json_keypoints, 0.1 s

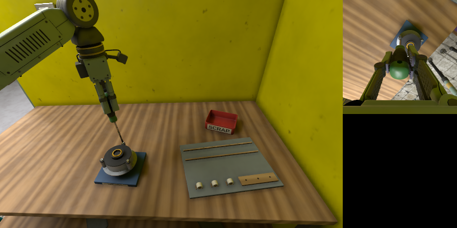R 696 173 252, 0 0 -100, -67 -74 0, 31. Base. Camera 359 -165 511, 75 30 -58, 33 -94 -6
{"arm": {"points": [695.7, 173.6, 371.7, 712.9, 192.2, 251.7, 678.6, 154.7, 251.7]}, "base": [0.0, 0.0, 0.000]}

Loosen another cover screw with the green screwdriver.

{"arm": {"points": [697.5, 172.9, 372.3, 717.2, 179.5, 252.3, 677.7, 166.2, 252.3]}}
